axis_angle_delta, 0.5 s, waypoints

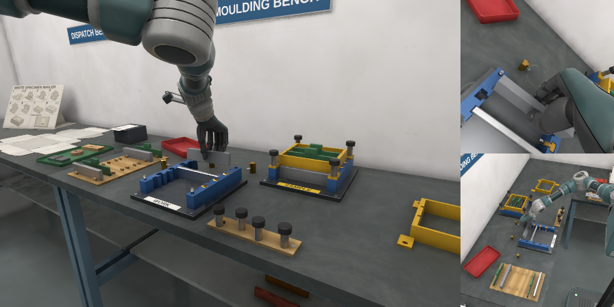R 593 -205 86, -12 2 -99, 99 12 -12, 8, tips 16 34 124, 20 58 126, 3 57 125, -13 55 121, -27 54 109. Base. Camera -46 -713 347, 79 53 -30, 54 -84 -3

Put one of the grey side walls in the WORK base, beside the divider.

position: 0.0 0.0 -1.2; rotation: 0.67 0.11 -0.73 1.3; gripper: 0.0; thumb: 0.0 3.7 -1.9; index: -0.1 -2.7 -1.3; middle: 0.1 -0.9 -0.5; ring: 0.1 -0.3 -0.1; little: 0.1 -0.1 0.0
base: 0.0 0.0 0.0
